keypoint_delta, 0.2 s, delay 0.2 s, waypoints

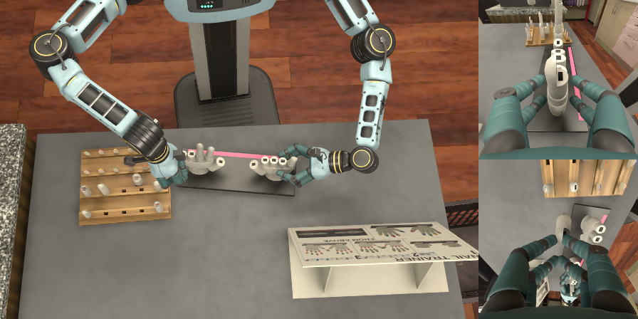R -160 1242 432, 22 97 -7, -4 8 100, 2, tips 19 -8 130, 19 10 131, -19 5 130, -19 -5 130. L 121 1358 501, -91 41 8, 9 0 100, 36, tips 19 25 131, 19 -27 131, -19 -27 131, -19 27 131. Base. Camera 1445, 0 93 36, 100 0 0

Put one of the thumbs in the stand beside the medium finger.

R652520542453506509454505500t500526484i500458466m500464470r500536470 L498501501498500472502499526t500493499i500510499m500510499r500490499 B500500500
